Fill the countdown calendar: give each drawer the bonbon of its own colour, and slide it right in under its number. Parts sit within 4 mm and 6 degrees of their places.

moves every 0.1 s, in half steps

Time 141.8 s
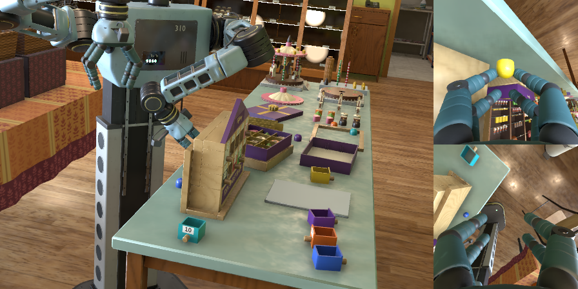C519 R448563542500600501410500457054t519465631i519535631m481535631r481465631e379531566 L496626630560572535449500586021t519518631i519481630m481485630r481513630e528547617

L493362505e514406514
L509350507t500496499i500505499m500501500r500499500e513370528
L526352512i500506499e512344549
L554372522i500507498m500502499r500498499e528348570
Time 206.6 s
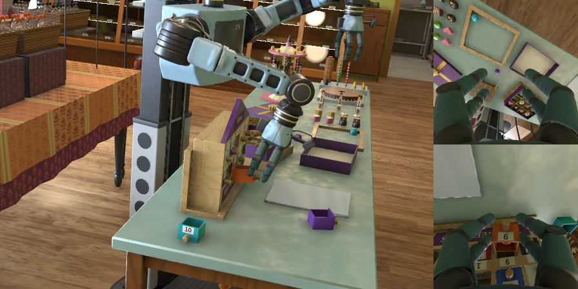C519 R536617564470595496474488404030t519477631i519523631m481527632r481472632e479543569 L614563708500600500519500402055t519536631i519465631m481465631r481536631e584525777

hold
R496500501509500503500
R494502501522500509500
R494502499528500512500
hold
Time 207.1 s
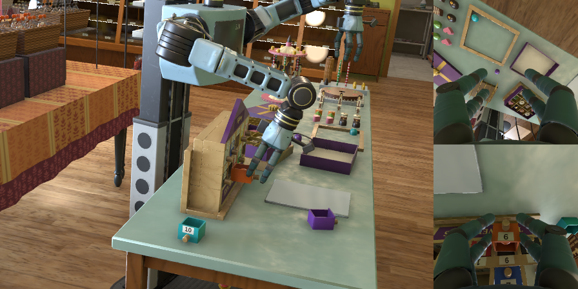C519 R536617564466594506475497403030t519477631i519523631m481528632r481472632e481544569 L614563708500600500519500402055t519536631i519465631m481465631r481536631e584525777

hold
hold
hold
hold
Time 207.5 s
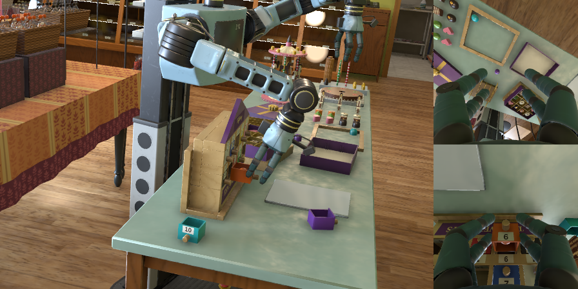C519 R536617564465593509475500403030t519477631i519523631m481528632r481472632e482544569 L614563708500600500519500402055t519536631i519465631m481465631r481536631e584525777

hold
R496498503498500500500
R492496503496500499500
R483496505
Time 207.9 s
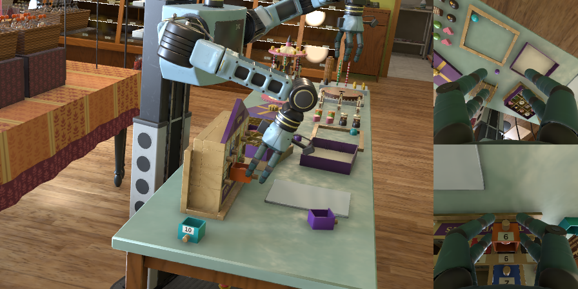C519 R535617565465593508475499403030t519477631i519523631m481528632r481472632e481544569 L614563708500600500519500402055t519536631i519465631m481465631r481536631e584525777

R473498508
R463500510
R459500511
R459500511
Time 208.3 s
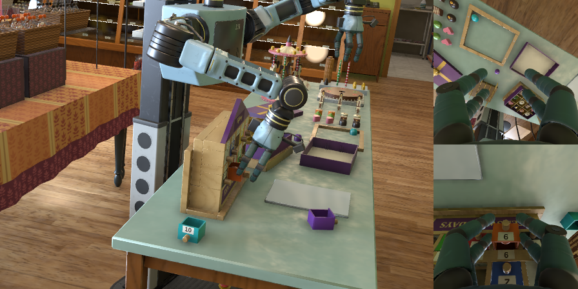C519 R529617566465593507475498403030t519477631i519523631m481528632r481472632e475545569 L614563708500600500519500402055t519536631i519465631m481465631r481536631e584525777

R463500510t500493500i500508500m500465484r500535484
R473500508t500481500i500519500m500476490r500524490
R483500507t500475500i500526500m500485495r500515495
Rt500480500m500489497r500511497
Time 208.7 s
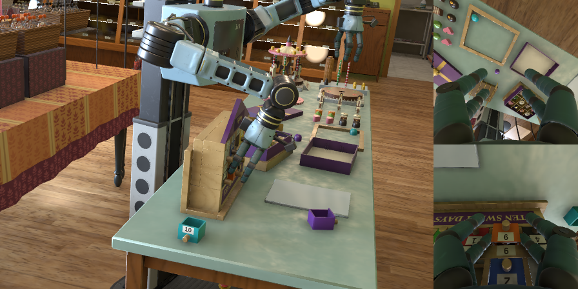C519 R525618567465594507475498403068t519457631i519541632m481528631r481472631e470545569 L614563708500600500519500402055t519536631i519465631m481465631r481536631e584525777

Rm500493498r500507498
R496500501m500497499r500503499
R496502501502500502500m500501500r500499500
Rm500504500r500496500
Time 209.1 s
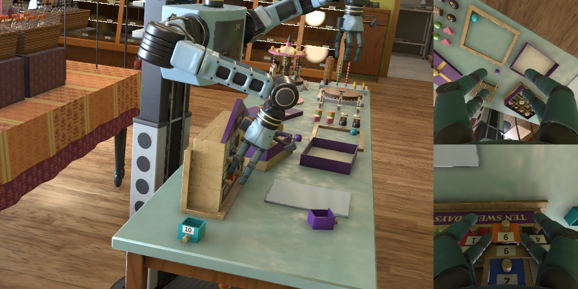C519 R525618567464593508475499403083t519450631i519549631m481530631r481470631e470546569 L614563708500600500519500402055t519536631i519465631m481465631r481536631e584525777

R498502500502500502500m500508501r500492501
R500500500502500502500m500511501r500489501
R502498500t500506500i500495500m500505500r500495500
R510496498m500504499r500497499
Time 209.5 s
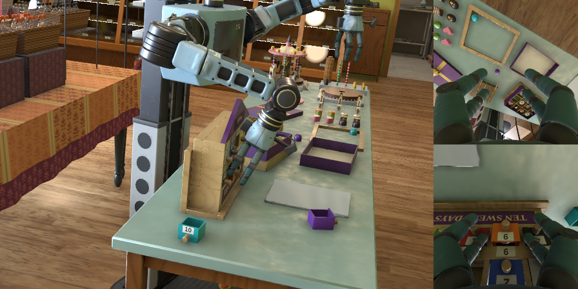C519 R525618567463593509475500403079t519453631i519548631m481538632r481462632e472546569 L614563708500600500519500402055t519536631i519465631m481465631r481536631e584525777

R516496497t500511500i500490500m500498499r500503499
R526496500500504500500t500506500i500494500m500499499r500500499
R531496503500508500500t500507500i500489500m500487499r500512499
R528496522500516500500i500496500m500498500r500502500
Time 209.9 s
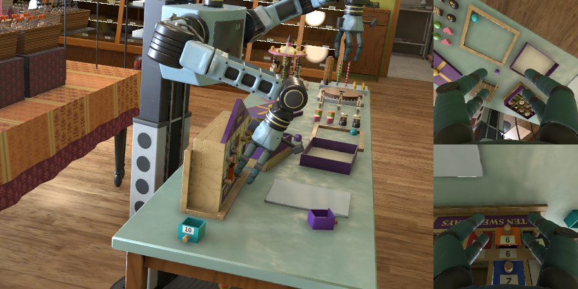C519 R530617567463592511472500404061t519462631i519539631m481532631r481467631e476545569 L614563708500600500519500402055t519536631i519465631m481465631r481536631e584525777

R521498539500522498500t500504500i500495500e518494501
R504500540
R488502528m500503500
R476500516500504500500
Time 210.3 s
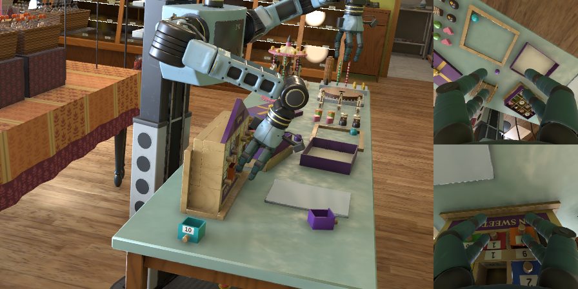C519 R531618573465593513464500407055t519464631i519536631m481535631r481465631e477544569 L614563708500600500519500402055t519536631i519465631m481465631r481536631e584525777

R471500509
R475500506
R481500505
hold
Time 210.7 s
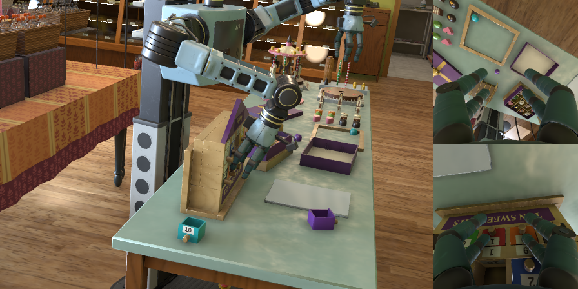C519 R527618574465593513463500407055t519464631i519536631m481534631r481465631e473545569 L614563708500600500519500402055t519536631i519465631m481465631r481536631e584525777

R496498501500498500500
R513496490500496500500
R527496479500492500500
R527496481
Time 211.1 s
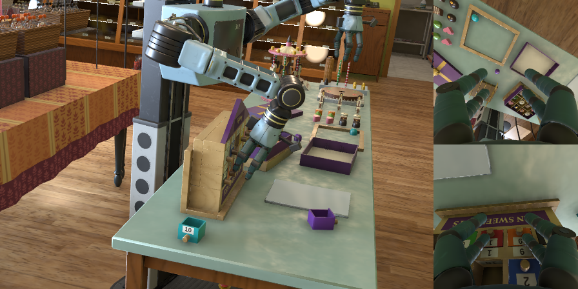C519 R530617572465593513466500406055t519464631i519536631m481535631r481465631e475545569 L613562708500600500519500402055t519536631i519465631m481465631r481536631e584525777

hold
R506498497
hold
hold
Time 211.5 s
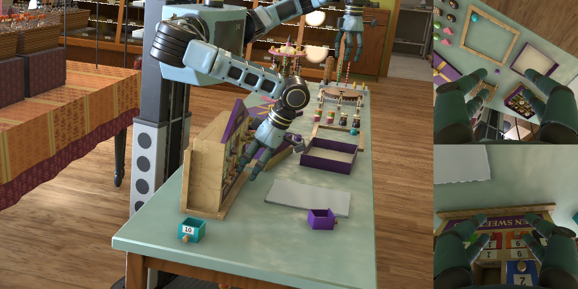C519 R531617571464593512467500406055t519464631i519536631m481535631r481465631e477545569 L614563708500600500519500402055t519536631i519465631m481465631r481536631e584525777

hold
Re502510500
Re496526499 Le503504495
Re494538499 Le504502497
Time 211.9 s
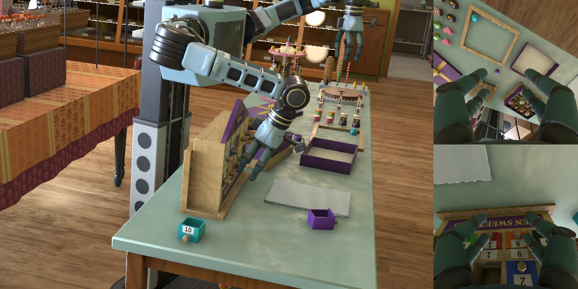C519 R531617571465593512467500406055t519464631i519536631m481535631r481465631e477546569 L614563708500600500519500402055t519536631i519465631m481465631r481536631e584525777

Re494542499 Le504502499
Re494542501 Le500494498
R498500500t500505500i500495500m500495500r500505500e498540502
R510494498e512526502
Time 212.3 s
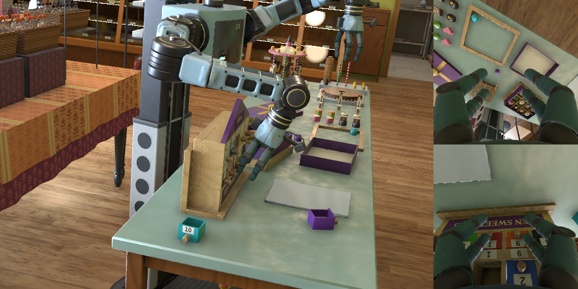C519 R531617571465593512467500406051t519467631i519534631m481534631r481467631e475553569 L614563708500600500519500402055t519536631i519465631m481465631r481536631e584525777

R521488495500504500500t500505500i500495500r500505500e522506500
R526470500500508500500t500505500i500495500m500495500r500505500
R526454512500512500500t500502500i500498500m500499500r500501500
R528454548500518498500t500506499i500490498m500491498r500509498
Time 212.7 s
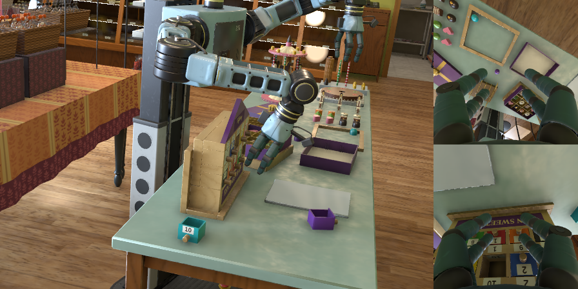C519 R536612571465593514462500407042t519471631i519530631m481529631r481471631e478554569 L614563708500600500519500402055t519536631i519465631m481465631r481536631e584525777

R533470588500526498500t500502500i500497500m500497500r500502500
R538486621500534500500t500506499i500491498m500492499r500509499
R545494639500542500500t500499501i500501501m500501501r500499501
R546498647500548500500
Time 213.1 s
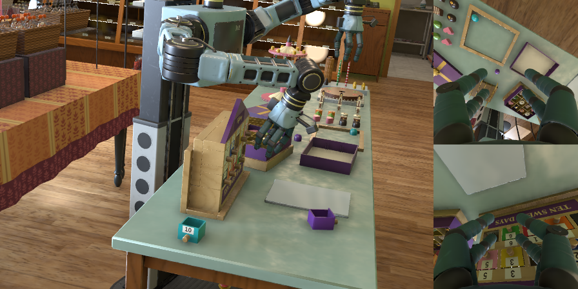C519 R543609592469593520444499417033t519475631i519524631m481524630r481476631e483554569 L614563708500600500519500402055t519536631i519465631m481465631r481536631e584525777

R546500648500550500500
R547500650502554498500t500499500i500502500
R547500650502556498500
R547500650502558498500r500499500
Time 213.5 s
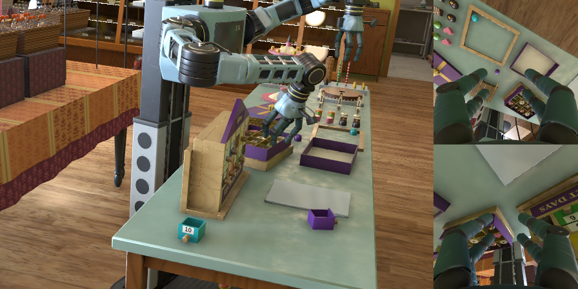C519 R552609618478593528420499440037t519473631i519526631m481526631r481474631e493556571 L614563708500600500519500402055t519536631i519465631m481465631r481536631e584525777

R546500648502560498500
R546500648502562498500
R546500648502562498500
R544500649500562498500
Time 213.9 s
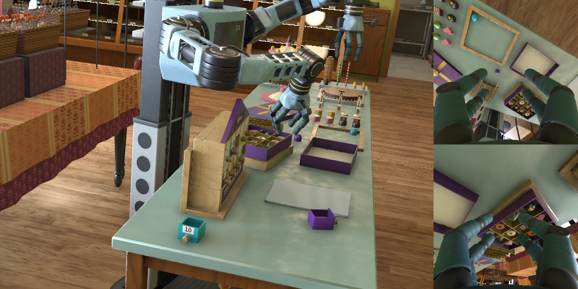C519 R561609644490594533404499472037t519473631i519526631m481526631r481473631e505558576 L614563708500600500519500402055t519536631i519465631m481465631r481536631e584525777

R545500651500560498500
R545498651502560498500
R547498650502560498500
R546498648502558498500
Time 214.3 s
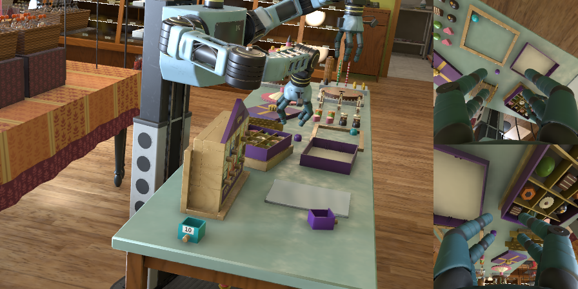C519 R570609670502594534400499508037t519473631i519526631m481526631r481473631e521558588 L614563708500600500519500402055t519536631i519465631m481465631r481536631e584525777

R547500650500556498500
R545502651500554498500
R547506650501552496500
R546516647501548496500
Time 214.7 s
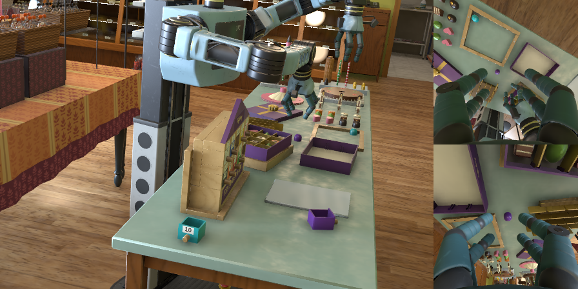C519 R579610696512594531408499539037t519473631i519526631m481526631r481473631e536557608 L614563708500600500519500402055t519536631i519465631m481465631r481536631e584525777

R543532641502544498500
R535548616502536498500
R524560585499528496500
R514558550499520496500
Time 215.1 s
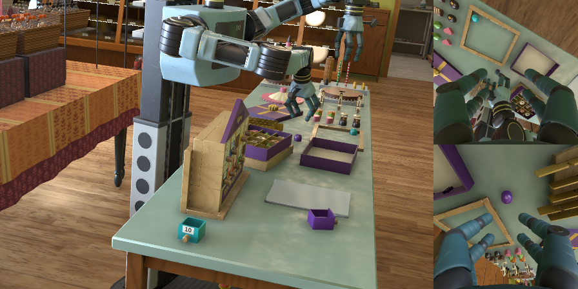C519 R585619715519594527418500557037t519473631i519526631m481526631r481473631e542560630 L614563708500600500519500402055t519536631i519465631m481465631r481536631e584525777

R506546523501512496500
R501528508502506498500
hold
hold
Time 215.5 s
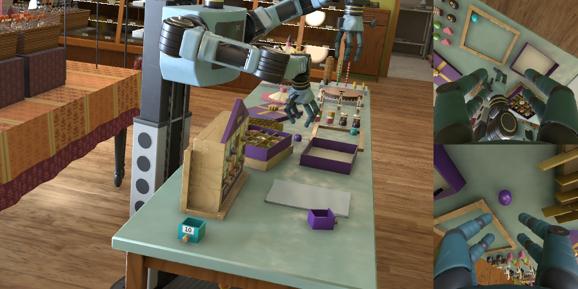C519 R586623717520594527420500560037t519473631i519526631m481526631r481473631e542563634 L614563708500600500519500402055t519536631i519465631m481465631r481536631e584525776

hold
hold
hold
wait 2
R495500497
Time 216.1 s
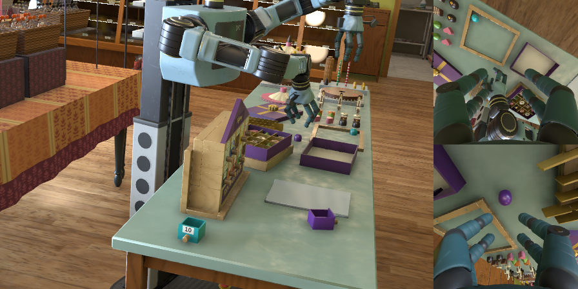C519 R586623717521594527420500560037t519473631i519526631m481526631r481473631e542563634 L614563708500600500519500402055t519536631i519465631m481465631r481536631e584525777

hold
hold
R498498498
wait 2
R498516498
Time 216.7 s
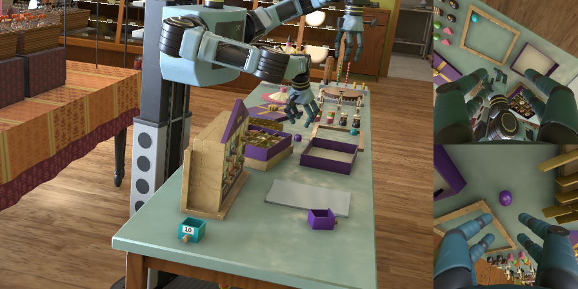C519 R586624717521594527420500560037t519473631i519526631m481526631r481473631e542563633 L614563708500600500519500402055t519536631i519465631m481465631r481536631e584525777

R498534498500502500500
R496548499
R498550498
R496542499
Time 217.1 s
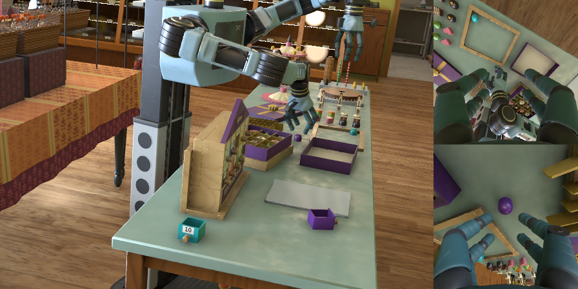C519 R586631717521594527421500561037t519473631i519526631m481526631r481473631e541566634 L614563708500600500519500402055t519536631i519465631m481465631r481536631e584525777

R498528498t500506500i500494500m500494500r500506500
R496514501t500503500i500498500m500498500r500502500
Rt500505499i500493499m500493499r500507499
R498500500t500505500i500495500m500495500r500505500
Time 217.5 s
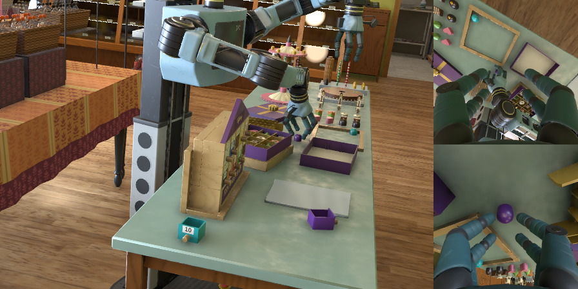C519 R586635717521594527421500561030t519477631i519523631m481523631r481477631e541568635 L614563708500600500519500402055t519536631i519465631m481465631r481536631e584525777

Rr500505500
Rt500504500i500496500m500496500r500504500
Rt500504500i500496500m500496500r500505500
Rt500502500i500498500m500498500r500502500
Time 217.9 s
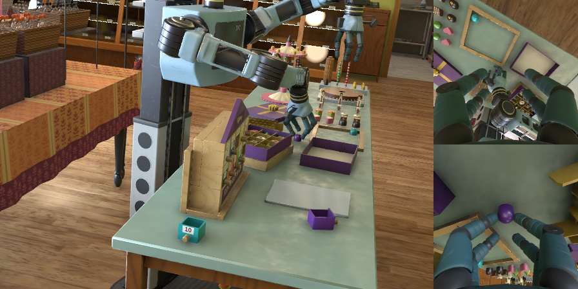C519 R586635717521594527421500561021t519482631i519519631m481518631r481482631e541568635 L614563708500600500519500402055t519536631i519465631m481465631r481536631e584525777

Rt500504498i500494498m500495498r500505498
Rt500504498
Rt500505498i500492497m500494498r500505498
Rt500505499i500492498m500496499
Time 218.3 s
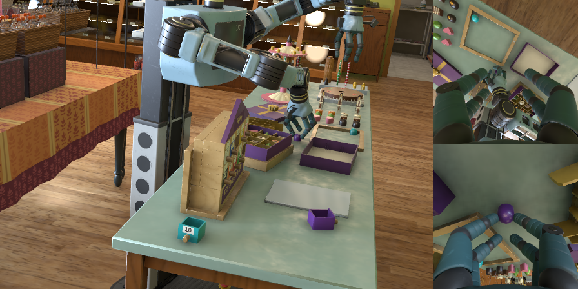C519 R586635717521594527421500561020t519483630i519518631m481513629r481487629e541568635 L614563708500600500519500402055t519536631i519465631m481465631r481536631e584525777

R496498499
Rm500499500
R498496498
R498486498
